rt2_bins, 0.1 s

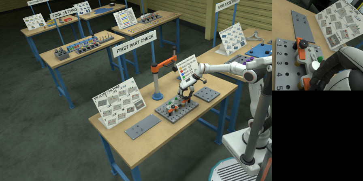R 556 300 104, 0 3 -100, 25 97 3, 23, tips 19 41 176, 34 86 178, 9 86 177, -14 59 80, -31 59 72. Base. Camera -709 918 1211, 81 -13 -57, -25 -96 -14

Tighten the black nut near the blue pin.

0 128 128 128 128 128 112 240 128 128 128 128 128 128 128 128 128 128 128 128 128 128 128 128 128 128
